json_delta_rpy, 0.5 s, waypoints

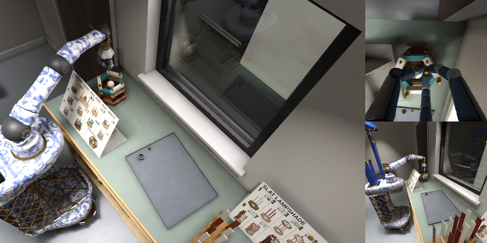R 666 197 193, 0 0 -100, 87 -48 0, 11, tips 0 -13 146, 11 6 146, -13 7 146. Base. Camera 58 -835 1423, 47 30 -83, 71 -69 15

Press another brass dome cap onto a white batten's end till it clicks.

{"arm": {"position": {"x": 2.8, "y": -0.5, "z": -27.2}, "grip": 0.00, "thumb": {"thumb_x": 0.0, "thumb_y": 3.3, "thumb_z": -1.4}, "index": {"index_x": -4.9, "index_y": -2.7, "index_z": -2.3}, "middle": {"middle_x": 4.4, "middle_y": -2.6, "middle_z": -2.1}}}
